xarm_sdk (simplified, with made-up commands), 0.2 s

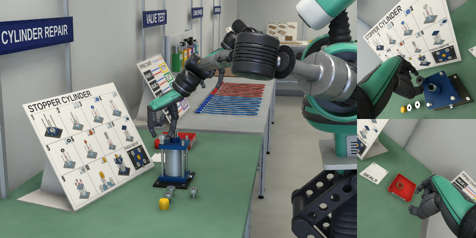R 444 -290 231, 0 0 -100, 100 -1 0, 22, tips 15 22 124, 15 73 126, 7 44 74, -10 40 66, -21 39 59. L 522 132 153, 0 -1 -100, -99 -13 0, 17, tips 15 -25 125, 15 -69 126, 6 -44 73, -10 -41 66, -22 -39 59. Base. Camera 178 1563 525, 20 -96 -22, -98 -20 0
right.set_servo_cartesian([443.6, -290.0, 230.9, -179.8, -0.1, 89.4])
right.set_gripper_position(192)
right.move_thumb(15.3, 21.6, 124.1)
right.move_index(15.4, 72.7, 125.9)
right.move_middle(6.5, 43.8, 73.7)
right.move_ring(-10.3, 40.5, 65.8)
right.move_little(-21.1, 39.0, 59.3)
left.set_servo_cartesian([522.4, 132.1, 152.9, 179.9, -0.8, -82.7])
left.set_gripper_position(151)
left.move_thumb(15.1, -24.5, 124.5)
left.move_index(15.0, -69.4, 126.0)
left.move_middle(6.2, -43.8, 72.6)
left.move_ring(-9.8, -40.5, 66.2)
left.move_little(-21.6, -38.6, 59.1)
base.move(0.0, 0.0, 0.0)

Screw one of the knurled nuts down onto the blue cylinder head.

right.set_servo_cartesian([443.8, -291.0, 230.8, -179.8, -0.2, 89.4])
right.move_thumb(15.1, 21.1, 124.1)
right.move_index(15.4, 71.8, 125.9)
right.move_middle(6.5, 44.0, 73.6)
right.move_ring(-10.4, 40.6, 65.0)
right.move_little(-21.1, 39.7, 58.5)
left.set_servo_cartesian([522.8, 130.3, 152.0, 179.8, -0.2, -52.4])
left.set_gripper_position(150)
left.move_thumb(15.3, -24.7, 124.5)
left.move_index(14.8, -68.5, 125.9)
left.move_middle(6.3, -43.9, 74.0)
left.move_ring(-9.9, -40.7, 65.5)
left.move_little(-21.3, -38.6, 59.2)
base.move(0.1, 0.0, 0.0)
